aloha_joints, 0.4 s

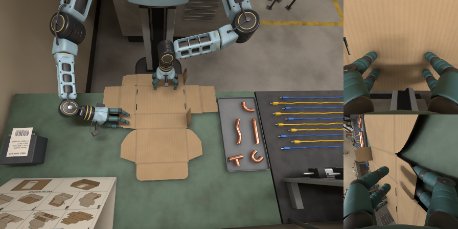R joints 61 29 -65 36 -55 74 -105, 604 -171 37, 6 82 -57, 8 -57 -81, 40, tips 19 -28 131, 19 28 131, -19 28 131, -19 -28 131. L joints 77 23 -101 104 -113 77 -5, 414 26 14, 13 0 -99, -1 -100 0, 84, tips 19 50 131, 19 -50 131, -19 -50 131, -19 51 131. Torso joints 720. Base. Camera 829 -11 795, -31 8 -95, 5 100 6
[1.352, 0.399, -1.766, 1.821, -1.976, 1.343, -0.080, 0.76, 0.019, 0.050, 0.131, 0.019, -0.050, 0.131, -0.019, -0.050, 0.131, -0.019, 0.051, 0.131, 1.056, 0.507, -1.139, 0.626, -0.963, 1.295, -1.839, 0.36, 0.019, -0.028, 0.131, 0.019, 0.028, 0.131, -0.019, 0.028, 0.131, -0.019, -0.028, 0.131, 0.720, 0.000, 0.000, 0.000]

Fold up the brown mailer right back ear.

[1.384, 0.355, -1.677, 1.542, -1.750, 1.397, -0.368, 0.76, 0.019, 0.050, 0.131, 0.019, -0.051, 0.131, -0.019, -0.051, 0.131, -0.019, 0.051, 0.131, 1.054, 0.510, -1.139, 0.634, -0.963, 1.291, -1.836, 0.35, 0.019, -0.028, 0.131, 0.019, 0.028, 0.131, -0.019, 0.028, 0.131, -0.019, -0.028, 0.131, 0.720, 0.000, 0.000, 0.000]
